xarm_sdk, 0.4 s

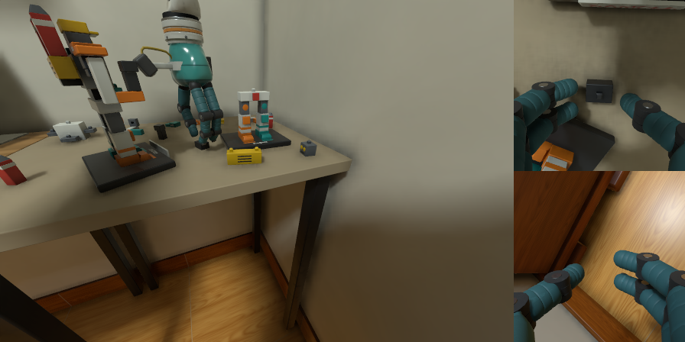R -127 -243 275, -63 -1 -78, 52 74 -42, 25, tips 0 -22 145, 12 21 147, -12 21 147. L 537 98 814, 0 0 -100, 72 69 0, 37, tips 0 27 145, 12 -27 147, -12 -27 147. Base. Head -3 29. Camera 184 -4 918, 87 -4 -49, -4 -100 0
right.set_servo_cartesian([-127.4, -242.7, 275.1, -151.6, -27.4, 131.1])
right.set_gripper_position(171)
right.move_thumb(0.0, -22.0, 145.5)
right.move_index(11.5, 20.5, 146.6)
right.move_middle(-11.5, 20.5, 146.6)
left.set_servo_cartesian([536.8, 97.7, 813.8, 179.9, 0.1, 134.0])
left.set_gripper_position(248)
left.move_thumb(0.0, 27.2, 145.4)
left.move_index(11.5, -26.7, 146.9)
left.move_middle(-11.5, -26.5, 146.9)
base.move(0.0, 0.0, 0.0)
head.move(-2.6, 29.4)

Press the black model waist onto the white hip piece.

right.set_servo_cartesian([-127.1, -242.8, 275.0, -151.6, -27.4, 131.1])
right.set_gripper_position(173)
right.move_thumb(0.0, -21.4, 145.9)
right.move_index(11.5, 20.6, 147.0)
right.move_middle(-11.5, 20.6, 147.0)
left.set_servo_cartesian([536.7, 97.5, 797.1, 179.8, 0.2, 134.0])
left.set_gripper_position(245)
left.move_thumb(0.0, 26.6, 145.4)
left.move_index(11.5, -26.4, 146.9)
left.move_middle(-11.5, -26.3, 146.9)
base.move(-0.1, 0.1, 0.0)
